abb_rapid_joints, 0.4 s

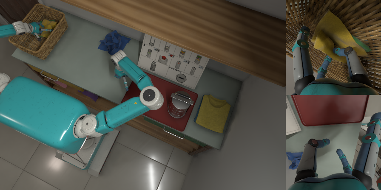R joints 100 71 -89 117 104 -79 -65, 414 -245 149, 1 -1 -100, -64 77 -1, 29, tips 0 -21 123, 96 0 109, 0 21 123, -96 0 109. L joints 69 88 -86 101 -118 33 -123, 558 472 59, 64 0 -77, -76 -14 -63, 0, tips 0 7 121, 76 0 122, 0 -3 120, -76 0 122. Torso joints 379. Base. Camera -44 -583 1330, 31 14 -94, 40 -92 0
T_ROB_R: MoveAbsJ [100.3,70.6,-89.1,116.9,104.0,-78.8,-65.4], vmax, fine, tool0;
T_ROB_R: g_MoveTo 28.6;
T_ROB_R: Set_thumb [0.0,-20.9,123.1];
T_ROB_R: Set_index [96.0,0.0,108.8];
T_ROB_R: Set_middle [0.0,21.1,123.1];
T_ROB_R: Set_ring [-95.9,0.0,108.9];
T_ROB_L: MoveAbsJ [69.2,88.1,-86.0,101.3,-117.8,32.8,-122.7], vmax, fine, tool0;
T_ROB_L: g_MoveTo 0.0;
T_ROB_L: Set_thumb [0.0,7.4,120.5];
T_ROB_L: Set_index [75.7,0.0,121.7];
T_ROB_L: Set_middle [0.0,-3.4,119.6];
T_ROB_L: Set_ring [-75.6,0.0,122.0];
Set_torso [378.6];
Set_base [0.0,0.0,0.0];

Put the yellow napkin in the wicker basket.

T_ROB_R: Set_thumb [0.0,-20.9,122.6];
T_ROB_R: Set_index [95.8,0.0,109.3];
T_ROB_R: Set_middle [0.0,21.9,122.8];
T_ROB_R: Set_ring [-96.4,0.0,108.7];
T_ROB_L: MoveAbsJ [66.5,89.3,-84.7,103.8,-125.5,30.9,-116.1], vmax, fine, tool0;
T_ROB_L: Set_thumb [0.0,-13.0,104.8];
T_ROB_L: Set_index [75.6,0.0,121.8];
T_ROB_L: Set_middle [0.0,24.3,93.4];
T_ROB_L: Set_ring [-75.5,0.0,122.0];
